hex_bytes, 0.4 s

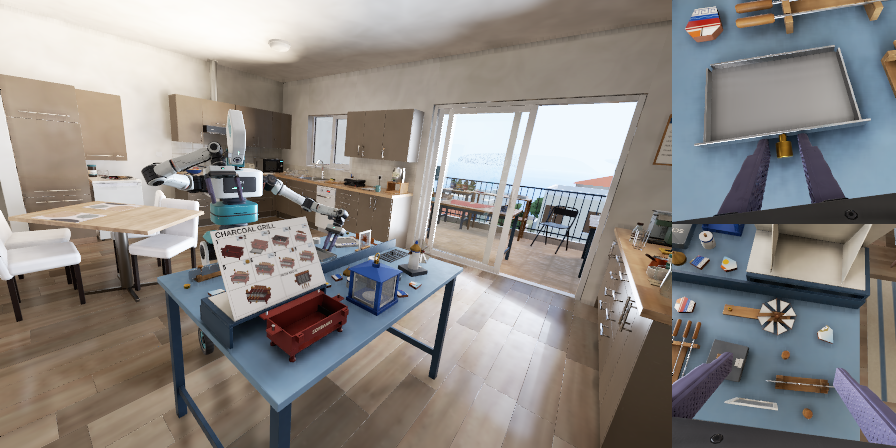R -505 267 1343, 34 89 -31, -67 0 -74, 128. L -16 625 1717, -34 87 -36, -74 0 68, 36. Base. Camera 644, 2 25 97, 100 -7 0

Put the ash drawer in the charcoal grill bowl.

8008008008008008000007FD803809800800800FFC800800800
